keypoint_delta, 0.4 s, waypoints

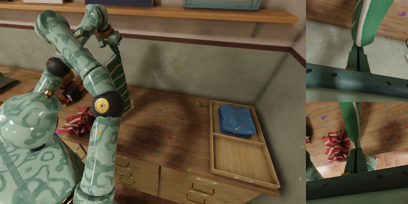R -278 319 529, 11 94 33, 96 -1 -29, 2. L -203 329 755, 16 92 36, -95 5 31, 2. Base. Camera 738, -1 68 73, 100 1 0

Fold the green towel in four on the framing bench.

R500500500505500498496500500 L499500501505500498496500500 B500500500
